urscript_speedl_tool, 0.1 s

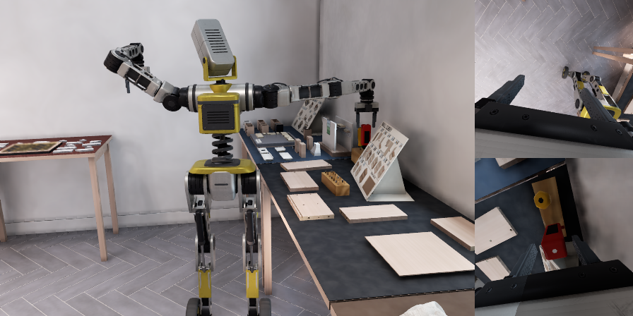R 654 411 2159, 0 100 0, 100 0 -1, 70. L -510 196 2192, 0 100 0, 100 0 -6, 110. Base. Camera 1432, -1 25 97, 100 3 0

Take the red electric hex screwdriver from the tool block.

speedl(in_tool([-0.003, -0.001, 0.121, 0.00, 0.00, 0.00]), a=5) # right
rq_move(93) # right
speedl(in_tool([0.000, 0.000, 0.000, 0.00, 0.00, 0.00]), a=5) # left
rq_move(0) # left
set_base([0.000, 0.000, 0.00])
